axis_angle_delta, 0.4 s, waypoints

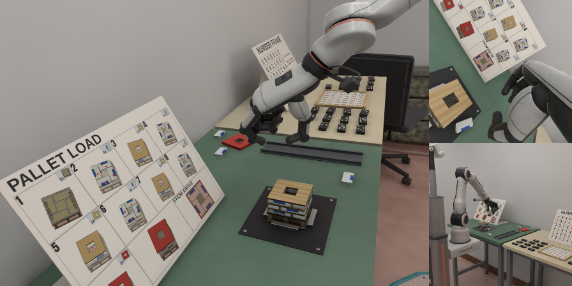R 607 190 143, 9 -21 -97, 94 33 2, 26, tips 24 34 155, 24 100 156, 9 62 106, -14 57 94, -30 56 84. Base. Camera 419 871 483, 41 -81 -42, -90 -42 -9

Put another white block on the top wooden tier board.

position: -1.0 -2.2 -9.4; rotation: 0.53 0.34 0.78 28.3; gripper: 2.6; thumb: 0.0 0.0 0.0; index: 0.0 0.0 0.0; middle: 0.0 0.0 0.0; ring: 0.0 0.0 0.0; little: 0.0 0.0 0.0
base: 0.0 0.0 0.0
